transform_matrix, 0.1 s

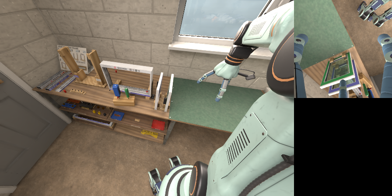R 306 -281 1146, 0 0 -100, 0 100 0, 142, tips 0 -82 147, 71 41 147, -71 41 147. Base. Camera 48 185 1509, 63 -21 -75, -31 -95 0
matrix: -1.000 0.000 0.001 0.306 0.000 1.000 0.001 -0.281 -0.001 0.001 -1.000 1.146; gripper: 0.142; thumb: 0.000 -0.082 0.147; index: 0.071 0.041 0.147; middle: -0.071 0.041 0.147
base: 0.000 0.000 0.000

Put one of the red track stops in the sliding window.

matrix: -1.000 0.000 0.001 0.306 0.000 1.000 0.000 -0.281 -0.001 0.000 -1.000 1.146
base: 0.013 0.030 -0.017
